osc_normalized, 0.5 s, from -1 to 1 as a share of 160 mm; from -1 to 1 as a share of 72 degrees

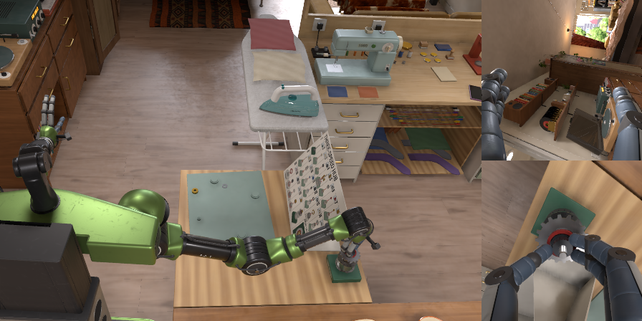R 253 -910 893, 0 0 -100, -65 76 0, 21, tips 0 -20 145, 12 17 147, -12 18 147. L 642 220 1121, 95 0 32, 32 0 -95, 126, tips 0 75 145, 12 -74 147, -12 -74 147. Base. Camera -622 -440 2203, 70 -3 -71, 3 -100 7

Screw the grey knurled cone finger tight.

[0.004, 0.005, -0.003, 0.001, 0.002, 0.623, 0.74, 0.000, 0.025, 0.000, 0.000, -0.025, -0.002, 0.000, -0.027, -0.005, 0.000, 0.000, 0.000, 0.000, 0.000, 0.000, -1.00, 0.000, 0.000, 0.000, 0.000, 0.000, 0.000, 0.000, 0.000, 0.000, 0.000, 0.000, 0.000]
